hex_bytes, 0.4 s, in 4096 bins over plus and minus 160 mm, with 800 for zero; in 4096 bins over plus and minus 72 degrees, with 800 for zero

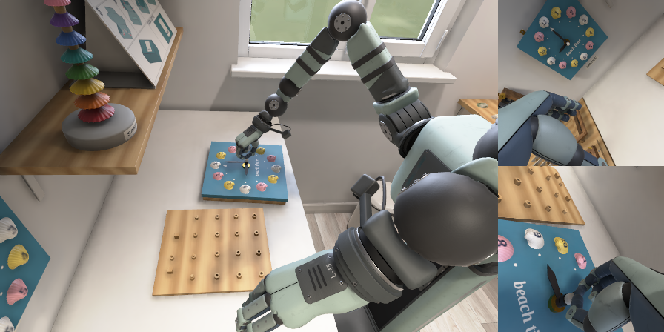R 29 600 701, -1 100 0, -90 -1 -44, 0, tips 14 33 90, 17 42 91, 5 37 58, -9 35 52. L 66 338 124, 0 100 0, 98 0 19, 81, tips 13 10 103, 18 -89 104, 3 -89 105, -11 -90 102. Base. Camera 672, 4 67 74, 100 -7 0

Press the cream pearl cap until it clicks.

8217CD8C0800800800FF98168797C081B78E7B38018007DD8008097DF7F58087FE800800800000800800800800800800800800800800800800800800800
